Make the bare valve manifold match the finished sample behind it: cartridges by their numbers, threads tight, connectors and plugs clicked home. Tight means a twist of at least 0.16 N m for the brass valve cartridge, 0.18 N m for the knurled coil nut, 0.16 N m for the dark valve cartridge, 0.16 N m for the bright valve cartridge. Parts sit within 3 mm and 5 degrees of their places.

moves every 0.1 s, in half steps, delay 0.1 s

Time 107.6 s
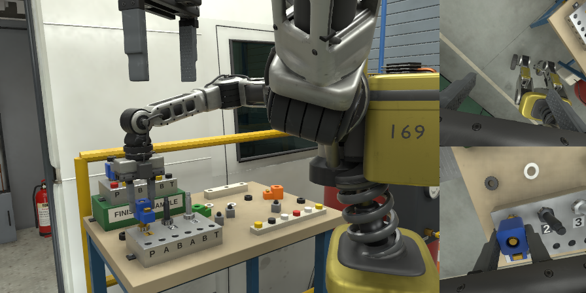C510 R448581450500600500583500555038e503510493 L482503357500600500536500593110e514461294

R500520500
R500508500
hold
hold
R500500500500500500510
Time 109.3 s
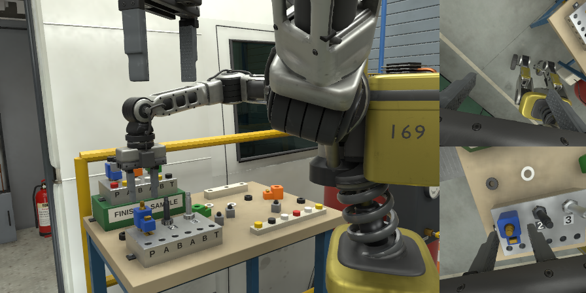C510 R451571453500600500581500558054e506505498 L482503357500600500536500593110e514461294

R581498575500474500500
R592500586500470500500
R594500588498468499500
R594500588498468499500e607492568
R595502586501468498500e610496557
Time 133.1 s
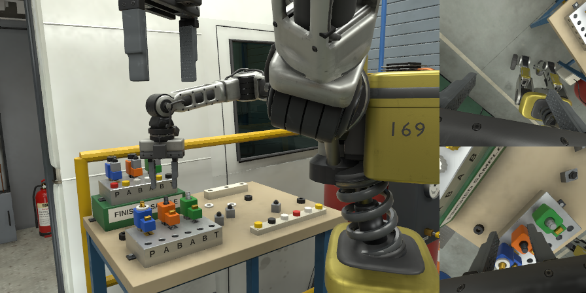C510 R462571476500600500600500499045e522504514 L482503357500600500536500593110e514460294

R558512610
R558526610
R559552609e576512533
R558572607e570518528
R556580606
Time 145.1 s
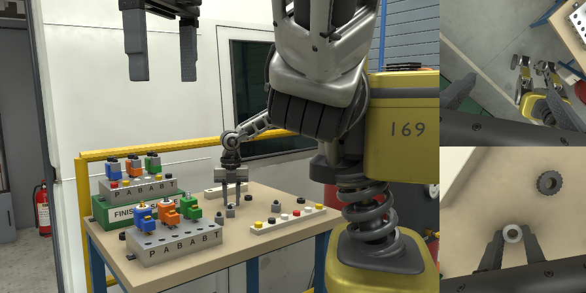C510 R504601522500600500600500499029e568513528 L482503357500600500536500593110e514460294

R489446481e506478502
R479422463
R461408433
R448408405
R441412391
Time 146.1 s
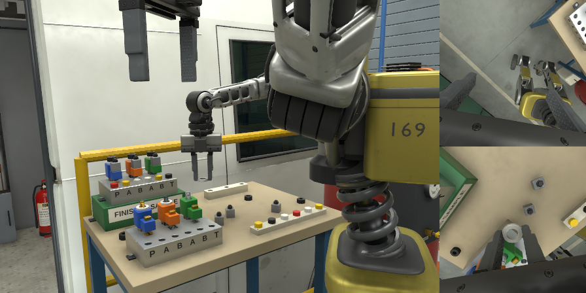C510 R480569479501600501600499499029e537503522 L482503357500600500536500593110e514461294

R460500425
R478502457
R491500483
hold
R499500502
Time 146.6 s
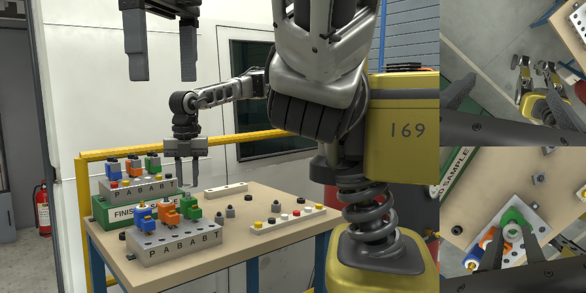C510 R474569467500600500600500499029e526503516 L482503357500600500536500593110e514460294

hold
hold
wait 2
R502500501
hold
hold
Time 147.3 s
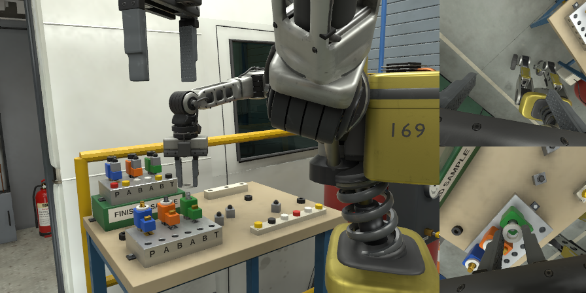C510 R475569468500600500600500499029e526503516 L482503357500600500536500593110e514461294

hold
R500512500
R500524500
R500532500
R500530500
R500524500
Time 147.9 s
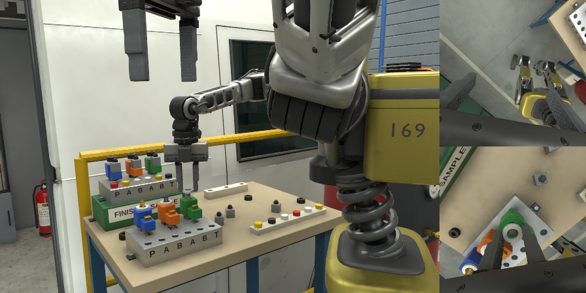C510 R474574468500600500600500499029e526506516 L482503357500600500536500593110e514461294

R500518500
R500510500
hold
hold
R500502500500500500510
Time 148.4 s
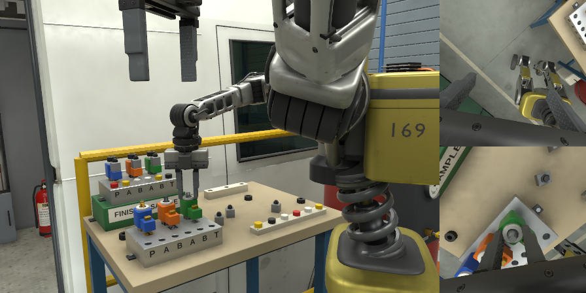C510 R474577468500600500600500499029e526507516 L482503357500600500536500593110e514461294

R500502500500500500508
hold
hold
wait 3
R500490500
R500478500
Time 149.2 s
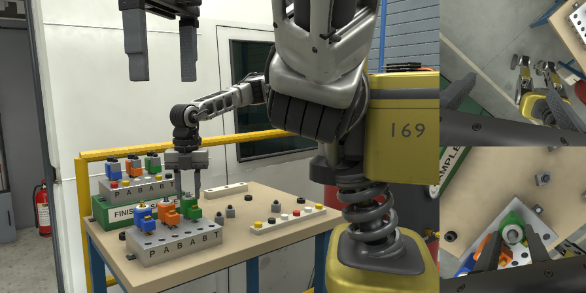C510 R474577468500600500600500499037e526507516 L482503357500600500536500593110e514461294

R496470499500496500500
R487468500500486500505
R460478496500460500500
R431492491500432500500
R409508489500412500500e441502453
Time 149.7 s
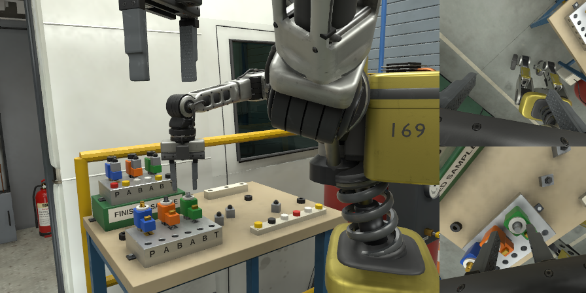C510 R466571467500600500596500527042e521505513 L482502357500600500536500593110e514461294

R400522487500400500500 Le498498499
R399544489499398502500
R401564490499400502500
R408578490500406503500
R413576490500414503500
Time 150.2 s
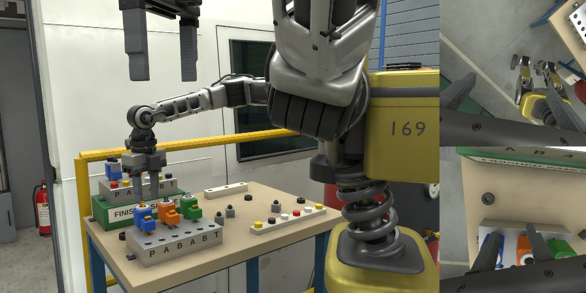C510 R442581464501600499546500589042e504513494 L482503357500600500536500593110e514460294

R439560493500438503500
R470538496502466501500
R489518501
R496506502500496503500
hold
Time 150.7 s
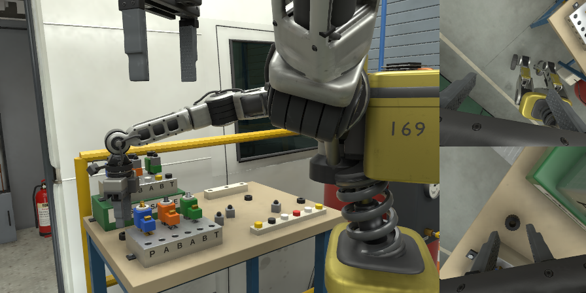C510 R432592462500600500509500600042e498520483 L482502357500600500536500593110e514460294

R500500500500500500500
hold
hold
R500516500
R498532499
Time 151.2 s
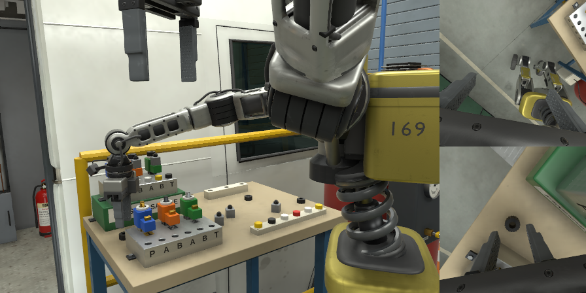C510 R431594463500600500508500600042e498520482 L482502357500600500536500593110e514460294

R498540499
R498536499
R500526500
R500516500
hold
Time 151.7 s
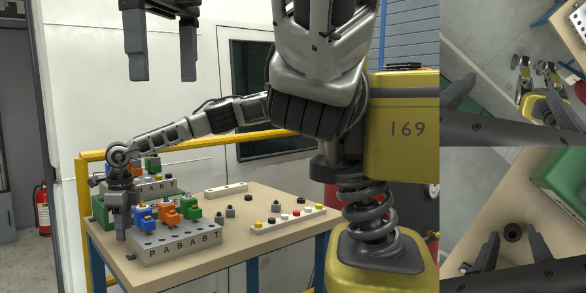C510 R431601462500600500508500600042e498525479 L482503357500600500536500593110e514460294

hold
R500500500500500500460
R500500500500500500460
R500500500500500500473
hold
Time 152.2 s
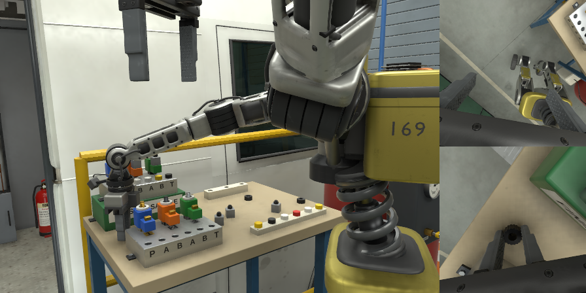C510 R431602462500600500508500600027e498525479 L482503357500600500536500593110e514460294

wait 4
R500486500
R500470500500494500500
R505440497500468500500
R511414493500440500500
R514400488500412500500
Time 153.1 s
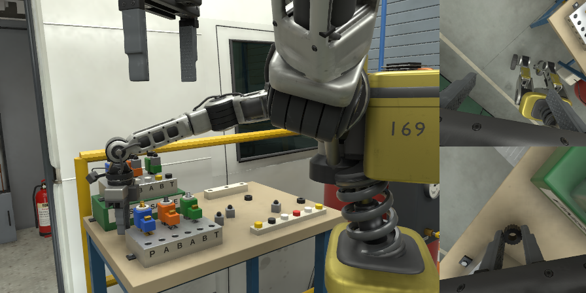C510 R432593462500600500492500600027e499518484 L482503357500600500536500593110e514460294

R518400487500394500500
R520410485500388500500
R520428485501388498500
R520458485501386498500
R520484485498386499500
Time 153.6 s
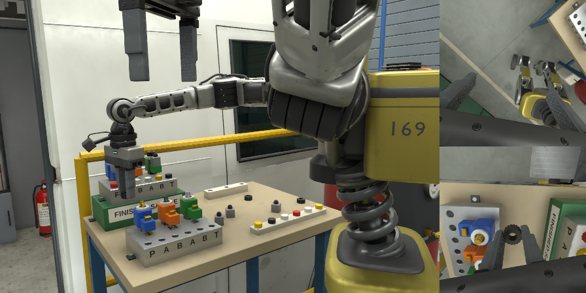C510 R437569458500600500413499549027e501507491 L482503357500600500536500593110e514460294

R518498487498386499500
R520500485500386500500
R520500485500386500500
R520500485500386500500
R518502487501386498500
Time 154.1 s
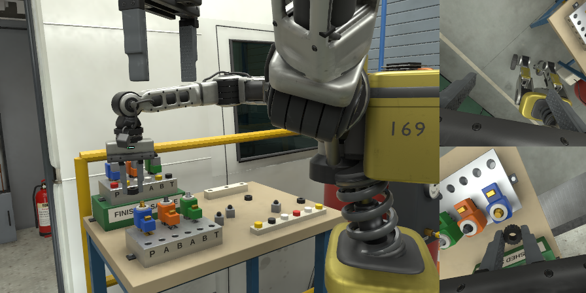C510 R442568454500600500415500447027e503507493 L482503357500600500536500593110e514460294

R518502487501388498500
R518500487500388500500
R518500487500394500500
R513500490500422500500
R506500492498452499500
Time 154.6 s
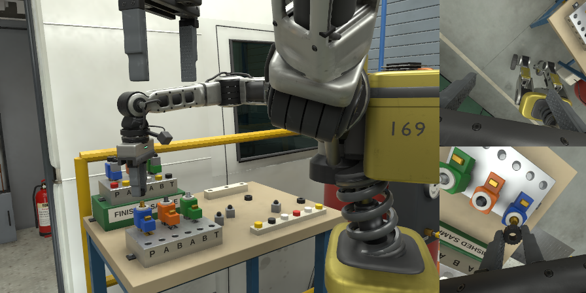C510 R447569450500600500498500400027e504508495 L482502357500600500536500593110e514460294

R502500497498478499500
R501500498500494500500
hold
hold
R500510500500496500500
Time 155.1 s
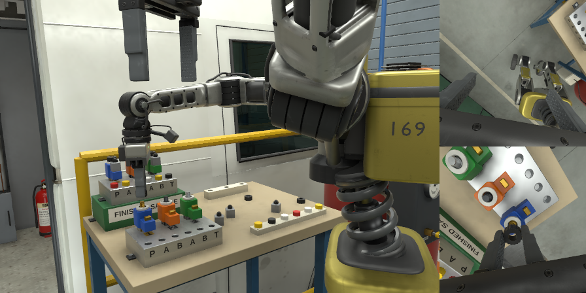C510 R448569450500600500513500401027e504508495 L482503357500600500536500593110e514460294

R500520500500492500500
R500524500500494500500
R500520500500496500500
R500514500
R500510500500506500500
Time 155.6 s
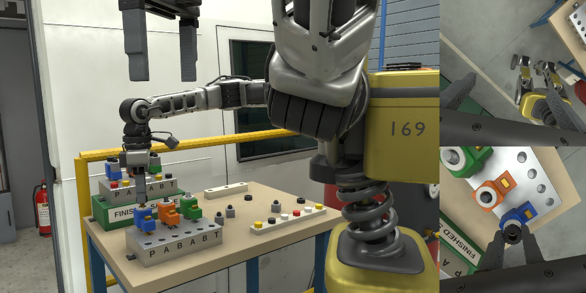C510 R448573450500600500518500402027e504510494 L482503357500600500536500593110e514460294

R500506500500548500500
R500502500500590500500
R500502500500612500500e500494500
R500502500500616500500
R500502500500616500500
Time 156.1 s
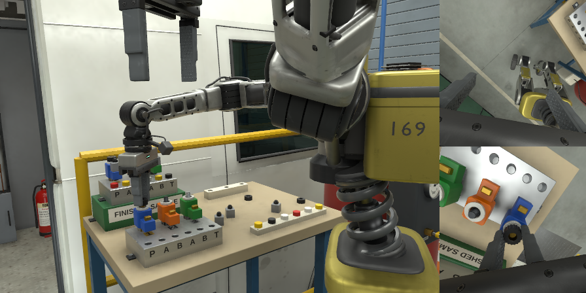C510 R448574450500600500454500411027e504510494 L482502357500600500536500593110e514460294

R500502500500616500500
R500502500500616500500
R500502500500616500500
R500502500500616500500
R500502500500616500500
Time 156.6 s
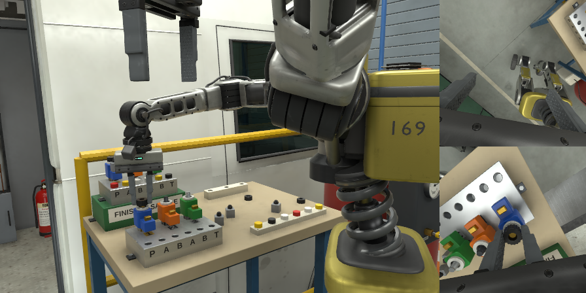C510 R448574450500600500400500498027e504510494 L482503357500600500536500593110e514460294

R500502500500616500500
R500502500500616500500
R500502500500616500500e498496499
R500502500500616500500
R500502500500616500500
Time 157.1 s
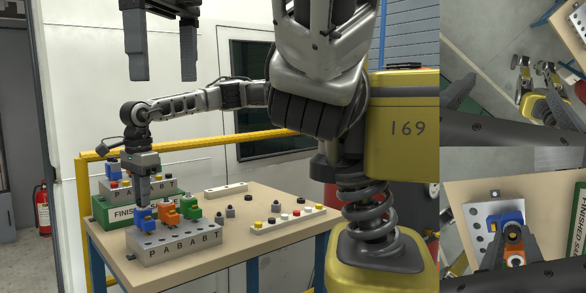C510 R448574450500600500451500587027e504510494 L482502357500600500536500593110e514460294

R500502500500616500500
R500502500500616500500
R500502500500616500500
R500502500500618500500
R500502500500618500500
